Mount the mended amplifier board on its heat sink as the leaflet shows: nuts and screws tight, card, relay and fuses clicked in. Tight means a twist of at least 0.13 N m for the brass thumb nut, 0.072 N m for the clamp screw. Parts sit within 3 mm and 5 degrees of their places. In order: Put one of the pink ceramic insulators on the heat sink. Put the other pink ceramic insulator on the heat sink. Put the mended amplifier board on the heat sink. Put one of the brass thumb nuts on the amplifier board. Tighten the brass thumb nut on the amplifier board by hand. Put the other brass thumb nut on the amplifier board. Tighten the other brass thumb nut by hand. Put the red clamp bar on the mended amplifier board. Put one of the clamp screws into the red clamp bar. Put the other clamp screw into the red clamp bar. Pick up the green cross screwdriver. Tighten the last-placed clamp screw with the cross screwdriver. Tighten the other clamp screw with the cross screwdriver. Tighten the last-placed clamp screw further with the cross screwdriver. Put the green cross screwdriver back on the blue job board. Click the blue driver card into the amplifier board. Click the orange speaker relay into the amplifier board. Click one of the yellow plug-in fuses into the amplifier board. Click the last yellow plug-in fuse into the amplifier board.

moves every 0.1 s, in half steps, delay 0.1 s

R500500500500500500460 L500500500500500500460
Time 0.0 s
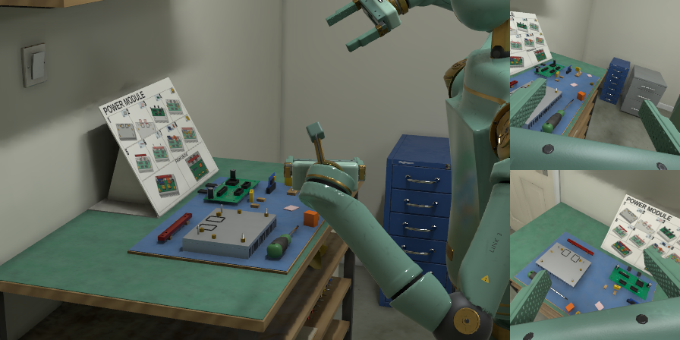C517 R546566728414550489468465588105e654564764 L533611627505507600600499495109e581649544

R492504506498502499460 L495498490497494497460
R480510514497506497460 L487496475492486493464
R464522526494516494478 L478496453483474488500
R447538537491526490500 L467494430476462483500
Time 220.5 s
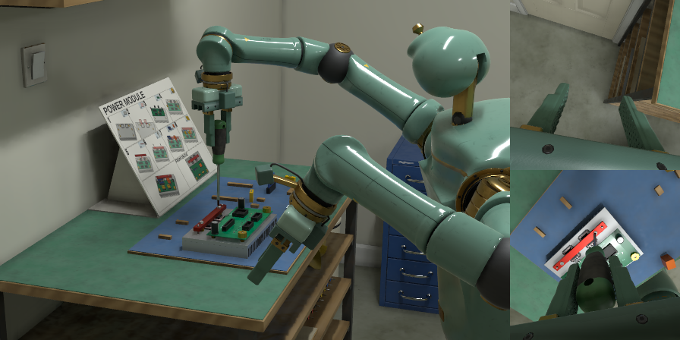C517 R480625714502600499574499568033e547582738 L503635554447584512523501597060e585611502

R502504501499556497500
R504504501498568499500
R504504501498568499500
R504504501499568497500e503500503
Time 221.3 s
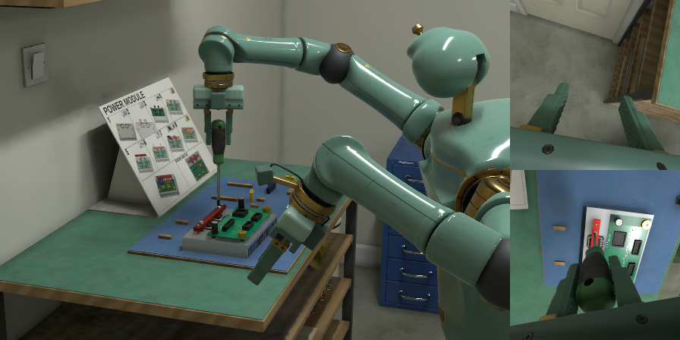C517 R480625714500600499600500501033e547582739 L503635554447584512523501597060e585611502

hold
R502502501498528499500
R502500501500556500500
R504500501500566500500
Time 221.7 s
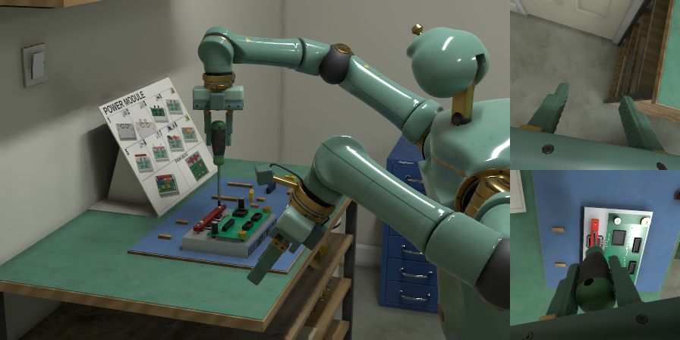C517 R480626714501600498599499487033e547583740 L503635554447584512523501597060e585611502

R504498501500566500500
R504498501500566500500
R504498501501562498500
R504498501501538498500
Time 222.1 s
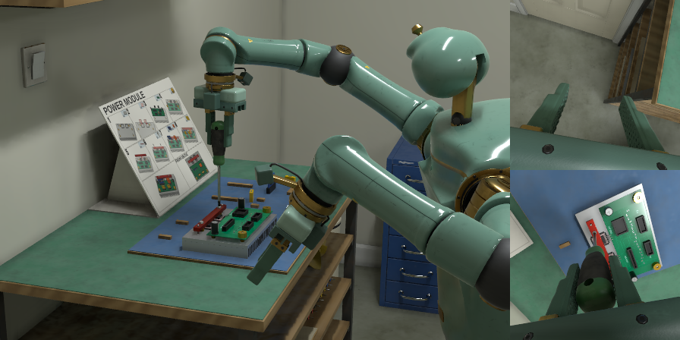C517 R481626714499600498582500442033e548584741 L503635554447584512523501597060e585611502

R504498501501514498500
hold
hold
R504498501501526498500
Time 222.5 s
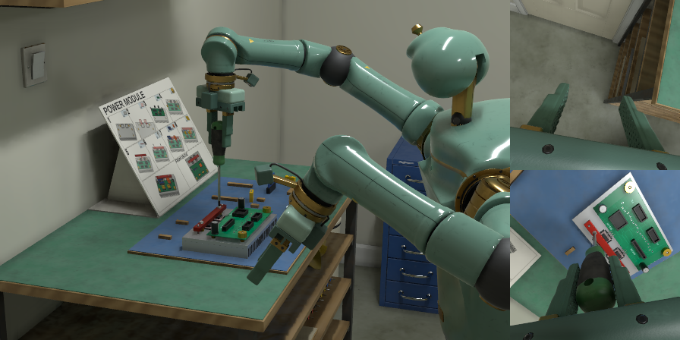C517 R481626714499600498574499433033e548584741 L503635554447584512523501597060e585611502

R504498501501554498500
R504498501501566498500
R504500499501566498500
R504500499501564498500
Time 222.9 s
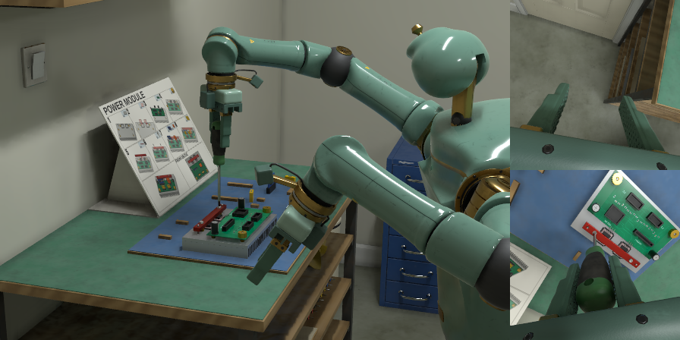C517 R481626714498600498544499410033e548585742 L503635554447584512523501597060e585611502

R504500499501560498500
R504500501501538498500
R504500501501514498500
hold
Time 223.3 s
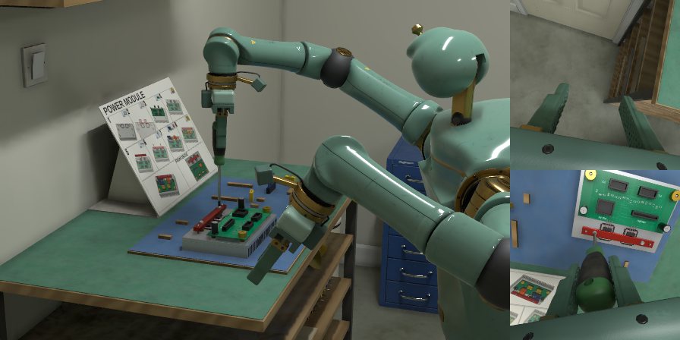C517 R481626714497600499511499401033e548586743 L503635554447584512523501597060e585611502

hold
R502488501501492498500
R502480501501478498500
R502482501503444499500
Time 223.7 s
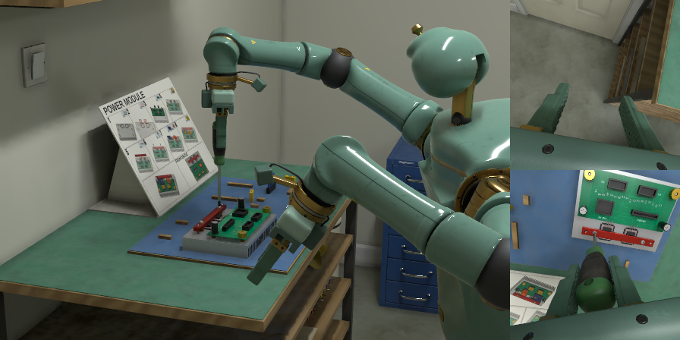C517 R481625714498600499515499401033e548584742 L503635554447584512523501597060e585611502

R500490500502410501500
R498496499502394501500
R498498499499390502500
R498500499499390502500
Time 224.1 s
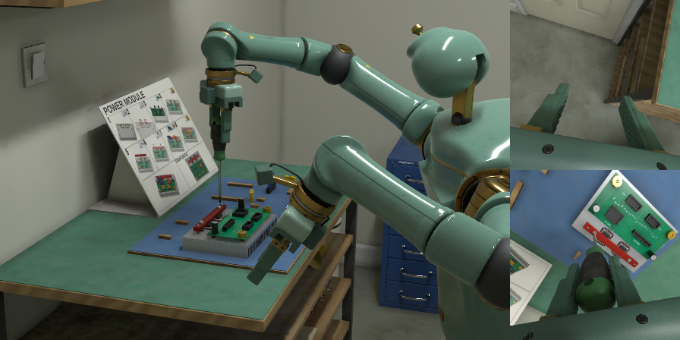C517 R481623714499600499572499430033e548583740 L503635554447584512523501597060e585611502

R498500499500390500500
R498498499502390501500
R499498497501388503500
R499498497499390502500
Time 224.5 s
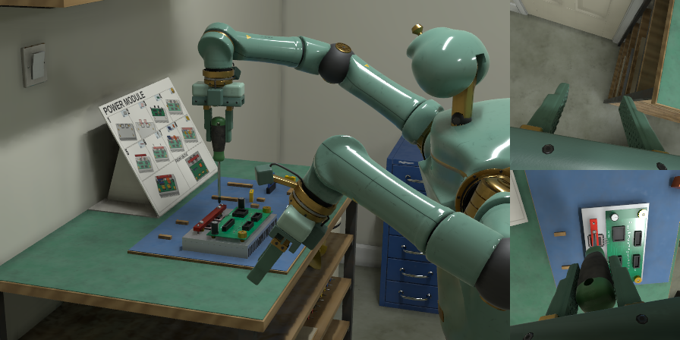C517 R480624714501600498600499505033e547582738 L503635554447584512523501597060e585611502

R499500497500390500500
R499500497500390500500
R501498498502388501500
R501498498501388503500
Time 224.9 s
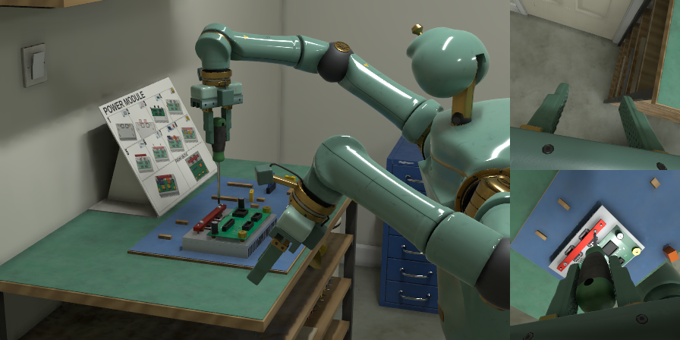C517 R480624714503600499565499576033e546581736 L503635554447584512523501597060e585611502

R501500498500390500500
R503500499500390500500
R503500499500396500500
R503506499500436500500
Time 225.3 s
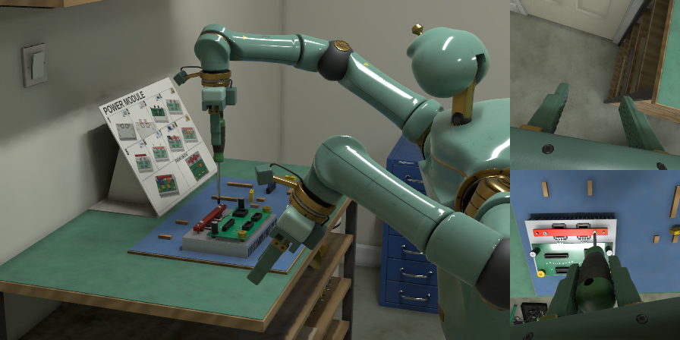C517 R480624713503600502481499598033e547580735 L503635554447584512523501597060e585611502

R501510498500480500500
R500508500500504500500
R502502501500516500500
R501502503498542499500
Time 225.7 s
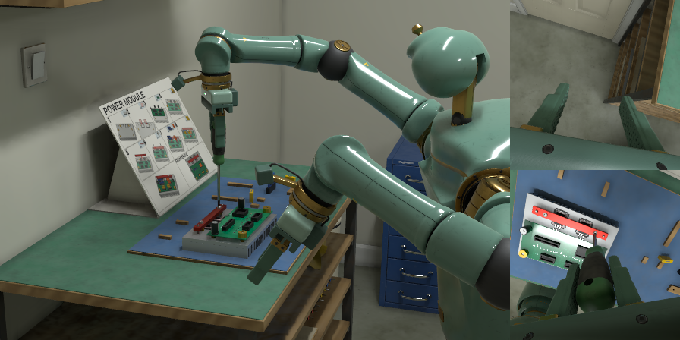C517 R480625713502600502474499597033e546580736 L503635554447584512523501597060e585611502

R501502503498566499500
R501502503500576500500
R501502503500578500500
R501502503500580500500
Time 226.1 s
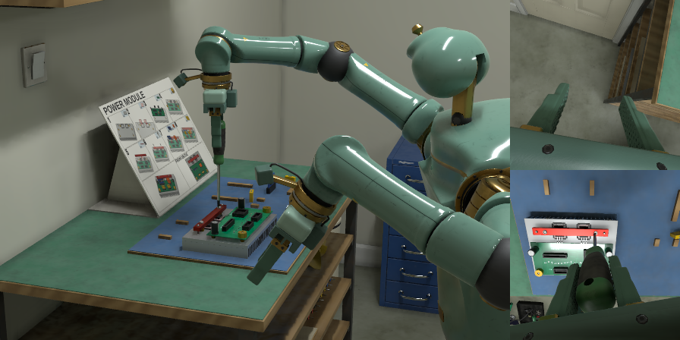C517 R480625713502600501519499598033e547581737 L503635554447584512523501597060e585611502

R501502503499574497500
R502502501501546498500
R502502501500518500500
hold
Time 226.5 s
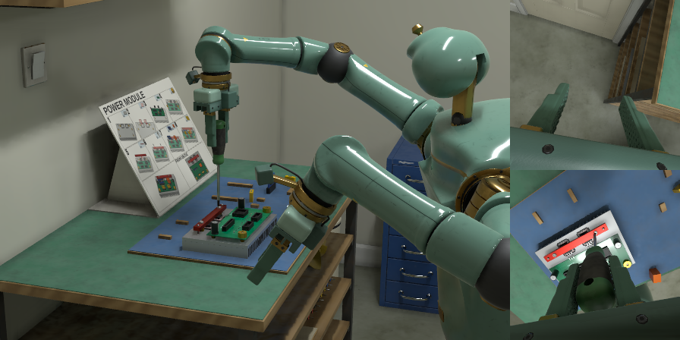C517 R480625714502600500558499582033e547582737 L503635554447584512523501597060e585611502

hold
R502502501501528498500
R502502501501556498500
R502502501498566499500
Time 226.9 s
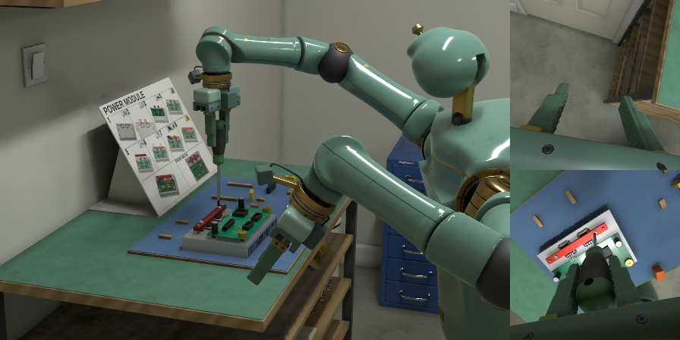C517 R480626714502600500568499573033e546582737 L503635554447584512523501597060e585611502

R502500501498566499500
R502500501500566500500e505498504
R502500501500562500500
R502498501499540502500
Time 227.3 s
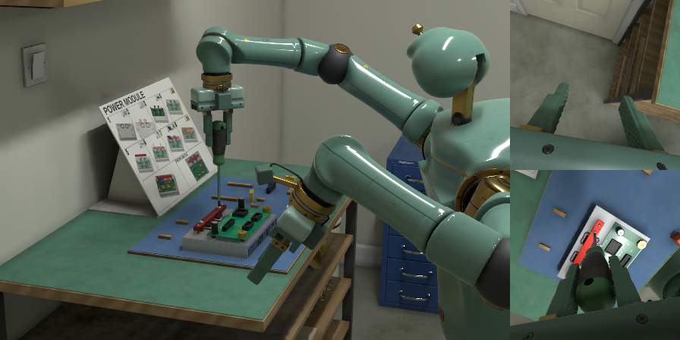C517 R480626714502600499596499527033e547582738 L503635554447584512523501597060e585611502

hold
hold
hold
R500486500500500500490
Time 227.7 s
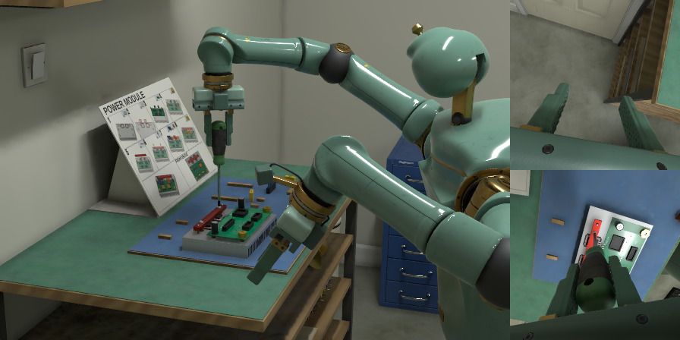C517 R480626714501600499598499521033e547582739 L503635554447584512523501597060e585611502

R500474500499498502500
R501470496500488500500
R500476494500474500500
R498488489500454500500
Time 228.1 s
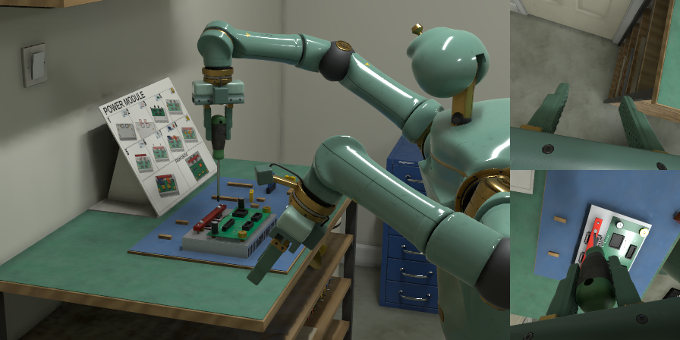C517 R480621713501600498595499530033e547580736 L503635554447584512523501597060e585611502

R495494484500436500500
R494494479500416500500
R493494477500406500500
R493494477500400500500
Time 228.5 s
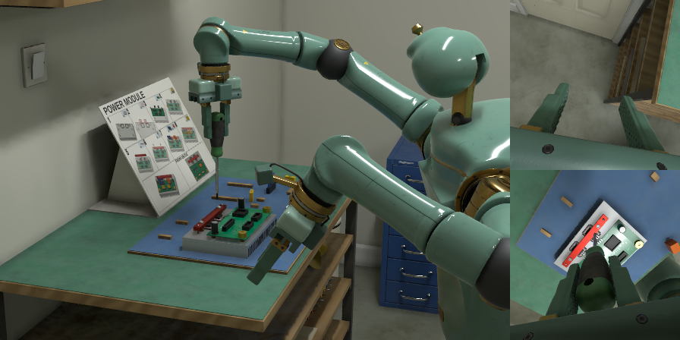C517 R478620709503600499563499578033e545579731 L503635554447584512523501597060e585611502

R493496477502398501500
R494496475499398502500
R494496473499398502500
R496496475500398500500
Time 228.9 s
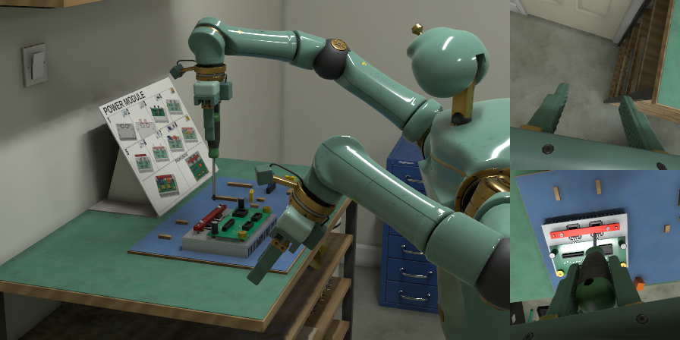C517 R477619705503600501502499600033e543578726 L503635554447584512523501597060e585611502

R496498475500398500500
R496498475500398500500
R496498475500398500500
R495498477500398500500
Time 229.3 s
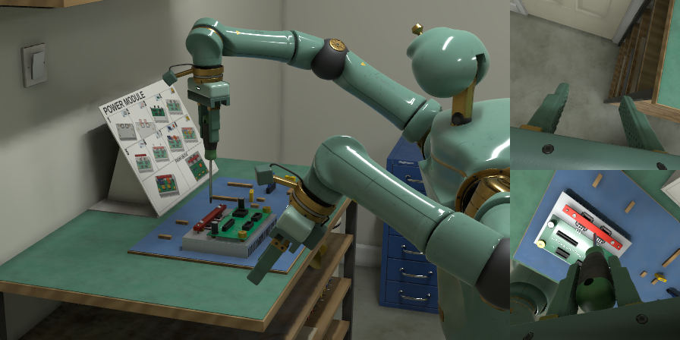C517 R476619699502600503433499574033e542577721 L503635554447584512523501597060e585611502

R495500477500398500500
R497500478500398500500
R497500478499398502500
R497500478499398502500
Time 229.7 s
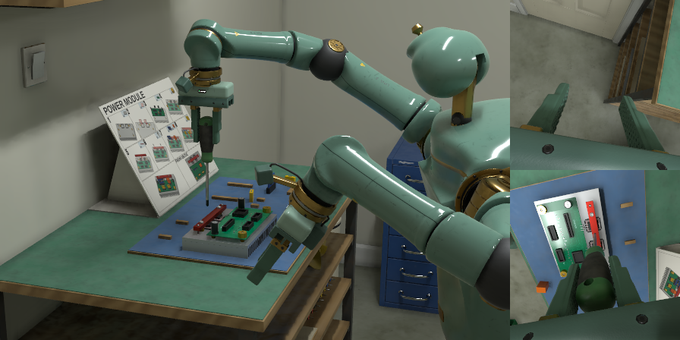C517 R474619694500600503400500508033e541577719 L503635554447584512523501597060e585611502

R496502480500398500500
R496502480500400500500
R496502482500406500500
R497502484500422500500
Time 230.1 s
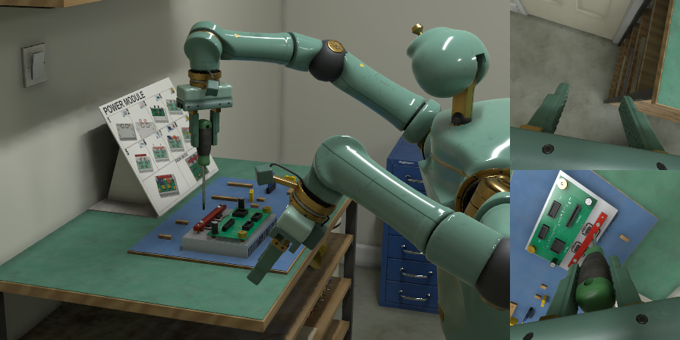C517 R473620690498600502421500439033e540577717 L503635554447584512523501597060e585611502

R498502489500438500500
R500510494500460500500
R501516496500478500500
R503512499
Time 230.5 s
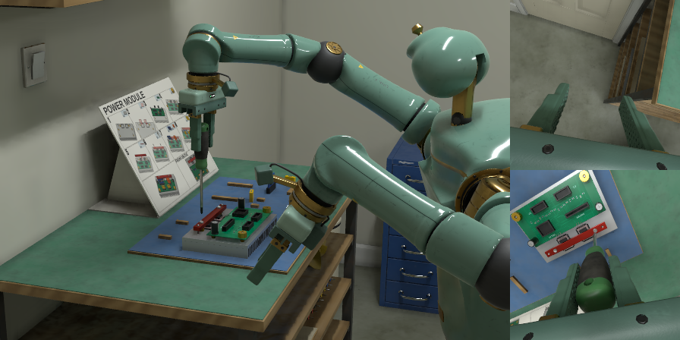C517 R473623688498600501452500412033e539579717 L503635554447584512523501597060e585611502

hold
hold
R500504500
R500510500501502503500
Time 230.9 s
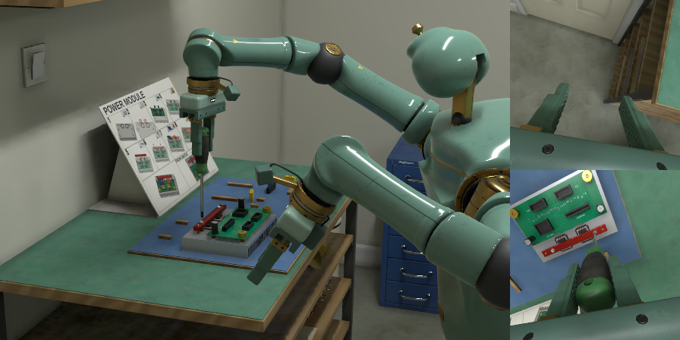C517 R473624688498600501452500412033e539579717 L503635554447584512523501597060e585611502

R500512500
R502508501500510500500
R501504498498548499500
R501502498500590500500
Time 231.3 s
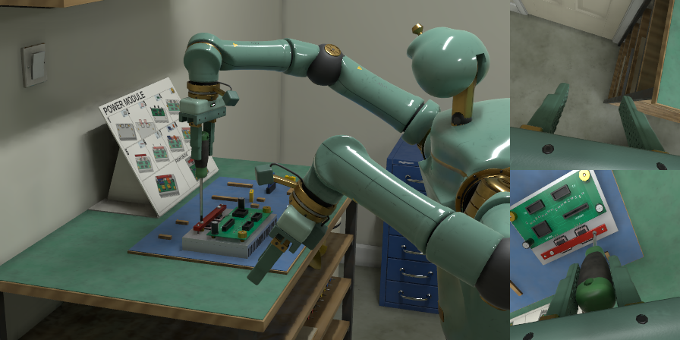C517 R473626688498600502440500420033e539580718 L503635554447584512523501597060e585611502

R499502496500612500500
R499502497500616500500
R499502497498616499500
R498500499498616499500
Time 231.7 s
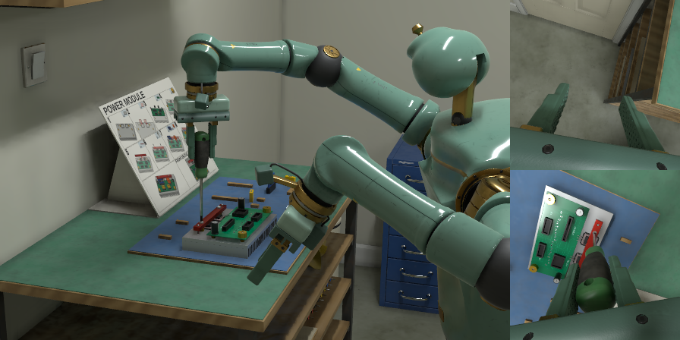C517 R472626687500600504400500491033e538580715 L503635554447584512523501597060e585611502

R498500499500616500500
R498500499500614500500
R500500500500616500500
R499500502499618502500
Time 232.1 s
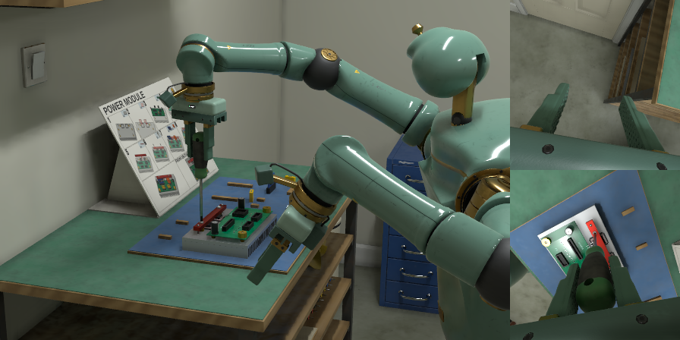C517 R472626687502600503436499577033e537582713 L503635554447584512523501597060e585611502

R499500504499616502500
R499500504498614499500
R501500504500616500500
R501500503500616500500
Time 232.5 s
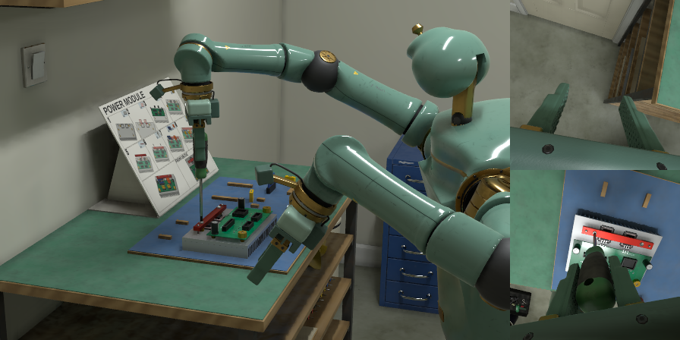C517 R471626688503600501505499600033e536583713 L503635554447584512523501597060e585611502

R501500503500616500500
R501500503500616500500
R503500503500616500500
R503500503500614500500
